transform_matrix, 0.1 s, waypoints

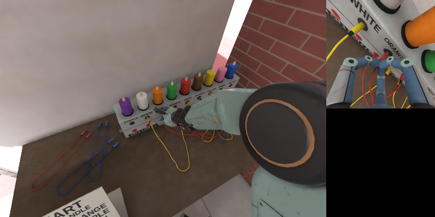R 405 455 126, 31 60 -74, 94 -30 16, 0, tips 0 -10 133, 4 2 131, -8 6 135. Base. Head 30 51. Camera 38 247 714, 54 32 -78, 51 -86 0
matrix: 0.123 0.942 0.311 0.405 0.744 -0.295 0.599 0.455 0.656 0.158 -0.738 0.126; gripper: 0.000; thumb: 0.000 -0.010 0.133; index: 0.004 0.002 0.131; middle: -0.008 0.006 0.135
base: 0.000 0.000 0.000
head: 0.530 0.890

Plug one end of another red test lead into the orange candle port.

matrix: 0.122 0.942 0.313 0.411 0.742 -0.296 0.602 0.464 0.660 0.159 -0.735 0.126; gripper: 0.013; thumb: 0.000 0.009 0.119; index: -0.015 -0.008 0.112; middle: 0.016 -0.010 0.110
base: 0.001 0.000 0.000
